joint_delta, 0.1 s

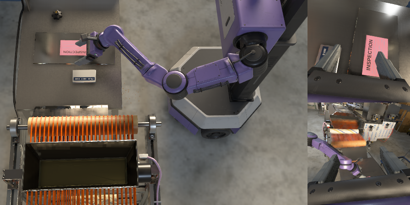R joints 140 67 53 105 8 -44 104, 541 -154 1040, 36 92 -18, 90 -29 33, 94. L joints 71 17 94 69 14 68 48, 708 52 649, 70 -1 -71, -2 -100 0, 83. Torso joints 529. Camera 586 917 2195, -11 -38 -92, -99 6 9

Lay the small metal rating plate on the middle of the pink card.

R501500500500499500501500 L492613498608506495506500
